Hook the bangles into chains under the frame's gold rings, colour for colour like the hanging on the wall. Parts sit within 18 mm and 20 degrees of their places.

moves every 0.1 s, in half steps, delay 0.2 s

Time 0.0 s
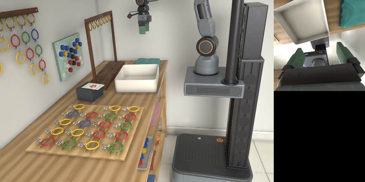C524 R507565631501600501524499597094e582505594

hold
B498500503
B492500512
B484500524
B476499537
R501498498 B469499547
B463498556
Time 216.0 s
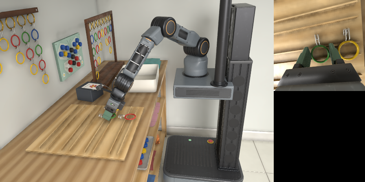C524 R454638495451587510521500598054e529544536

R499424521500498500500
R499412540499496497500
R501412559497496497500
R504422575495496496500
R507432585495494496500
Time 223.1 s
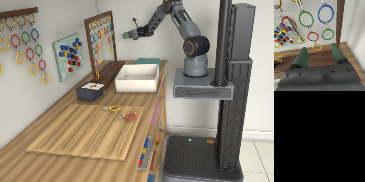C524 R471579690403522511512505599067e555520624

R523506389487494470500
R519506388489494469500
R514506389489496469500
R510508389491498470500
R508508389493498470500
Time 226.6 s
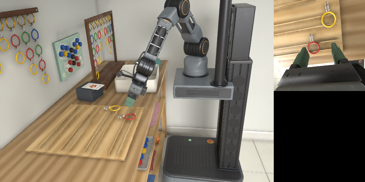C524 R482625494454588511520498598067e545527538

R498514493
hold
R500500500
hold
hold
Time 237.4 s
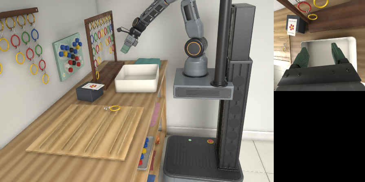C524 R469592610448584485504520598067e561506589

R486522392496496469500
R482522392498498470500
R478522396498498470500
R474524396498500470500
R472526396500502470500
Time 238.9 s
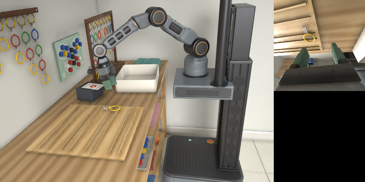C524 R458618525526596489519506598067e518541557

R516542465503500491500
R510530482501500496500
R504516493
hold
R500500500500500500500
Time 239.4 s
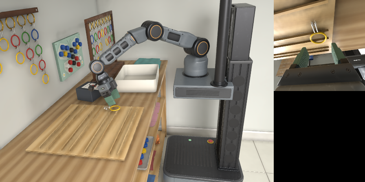C524 R463630513536593492520500598067e515550551

hold
hold
R502514501
R506530502
R508534503
R506530500500500500495
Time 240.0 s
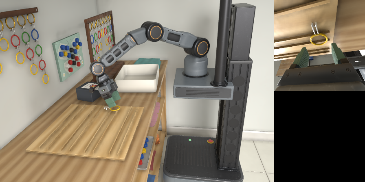C524 R464634513537593492520500598067e514552551

R504524499
R502518501
R502510501
R502504501500500500495
R500500500500500500495
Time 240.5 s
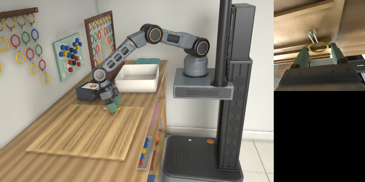C524 R464639513537593492520500598062e514554550

R500498500500500500495
R500500500500500500495
R500500500500500500495
hold
R500500500500500500495
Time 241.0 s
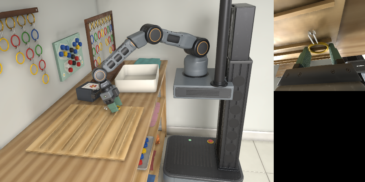C524 R464639513537593492520500598054e514554550

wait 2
R500476500
R501448504497500501500
R501424517492498506500
R499414535489496509500
R501428566489498507500
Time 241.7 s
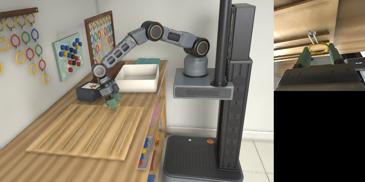C524 R464630515535593490520503598054e516546552

R503450590491502501500
R503468604492506499500
R504478607491508501500
R504482607490508503500
R503484609490508505500
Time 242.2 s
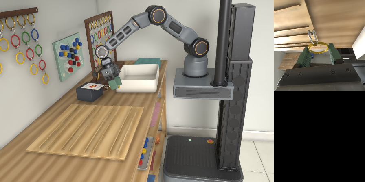C524 R465616539531593480522514597054e522530567

R503488609489508507500
R501488608490510509500
R501488610492510512500
R501490610494510513500
R501490608495508515500
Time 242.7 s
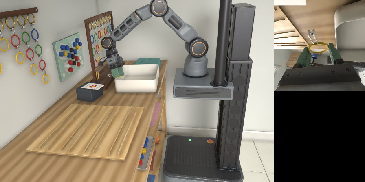C524 R466612572520592467529526592054e528523583

R501490608496508518500
R499490609495508520500
R498490611497508520500
R498490611501508522500
R501490610504508520500
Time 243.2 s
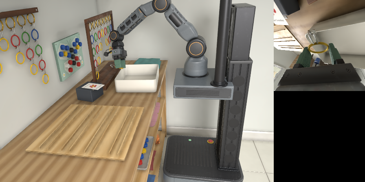C524 R466610602501593462531536588054e534520596

R500492612506506521500
R498492611507506522500
R499492614509506522500
R499492614511504523500
R499494614514502522500
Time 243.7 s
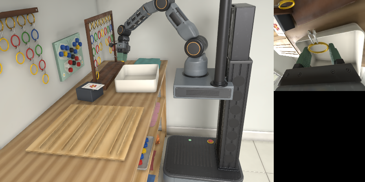C524 R466607633479593468528537589054e538520608

R499494614514502520500
R499494614516502520500
R499494614519502519500
R498496613519502519500
R495498614520500517500
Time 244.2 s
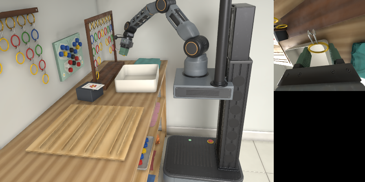C524 R466606661463591480523529593054e541525619

R492500616522500516500
R491504615524500517500
R483508612526498517500
R475514610526496515500
R465522590523496514500
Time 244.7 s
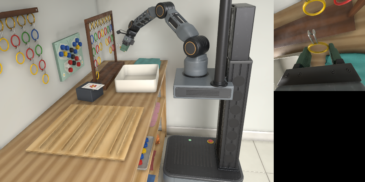C524 R463606696448585500518511598054e540536632

R459528566520496511500
R461526540513496506500
R471520518507498504500
R484510503
hold
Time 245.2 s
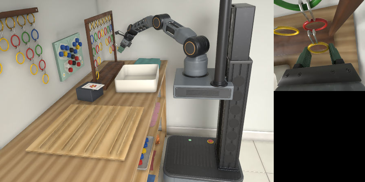C524 R455612709442581508514500599054e535553640

hold
R498502499
hold
hold
hold
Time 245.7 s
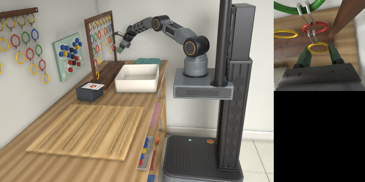C524 R454613709442581509515500599054e535554640

R493510502
R485524506
R478532507
R477532505
R483528501
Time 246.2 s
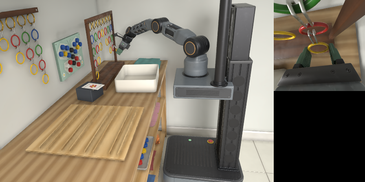C524 R451618710442581509515500599054e533560641

R491522501
R499518502
R504518499500500500513
R504512499
R504506499
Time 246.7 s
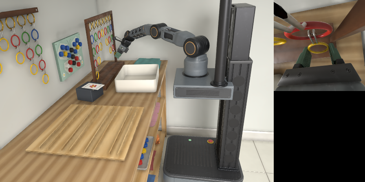C524 R450624710442581509515500599054e531566642

hold
R500500500
hold
hold
hold
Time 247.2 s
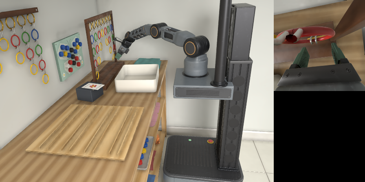C524 R450625710442581509515500599067e532566642

hold
hold
R524500498498502499500
R549498493497502497500
R572482488495500496500
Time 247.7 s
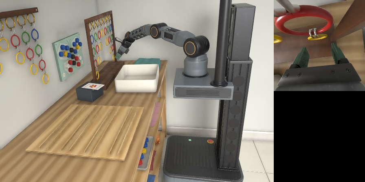C524 R452625710442581509515500599067e532563642

R584466484495500496500
R583444486498500499500
R576428488502498501527
R565432490504498501500
R556444491504500501500
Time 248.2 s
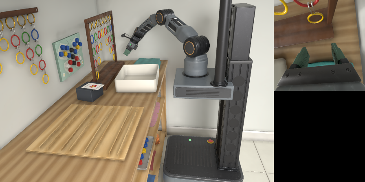C524 R472613707443582507515502599067e544540638

R540462495502500501500
R527476496
R513490498
hold
hold
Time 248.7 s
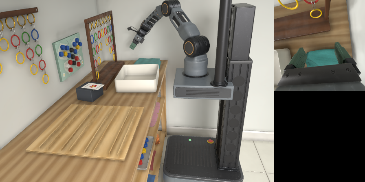C524 R482604705442581509515500599093e550530633

hold
hold
hold
hold
hold
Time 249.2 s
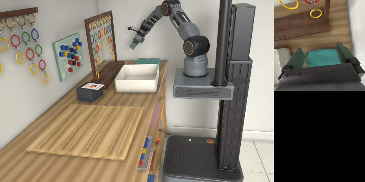C524 R482604705442581509515500599094e550530633

hold
hold
hold
hold
hold
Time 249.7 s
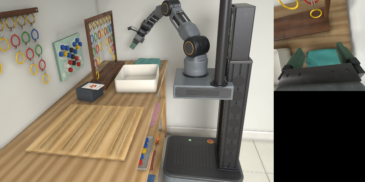C524 R482604705442581509515500599094e550530633

done
